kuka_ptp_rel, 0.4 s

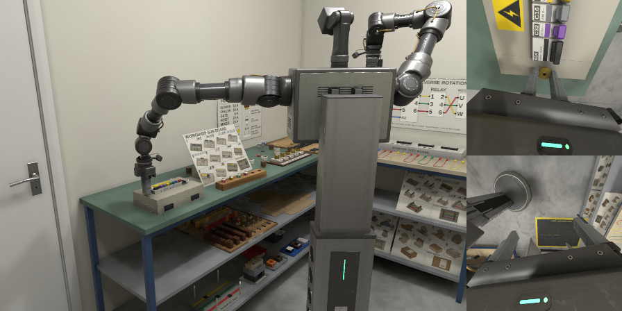R joints -30 146 61 116 -77 47 101, 417 -259 532, 0 0 -100, 90 -44 0, 110. L joints 57 96 -108 71 -42 17 -156, 169 788 87, 0 1 -100, -75 -66 0, 23. Torso joints 902. Base. Camera -1313 387 635, 97 1 -25, 1 -100 -1

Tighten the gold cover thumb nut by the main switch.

R: PTP_REL {A1 0.14, A2 0.01, A3 0.19, A4 0.24, A5 0.03, A6 0.09, A7 0.32}
L: PTP_REL {A1 -0.05, A2 -0.01, A3 -0.11, A4 -0.05, A5 0.24, A6 0.02, A7 -0.42}
L: GRIP(38.2)
SET_base({forward 0.1, left 0.0, turn_left -0.05})
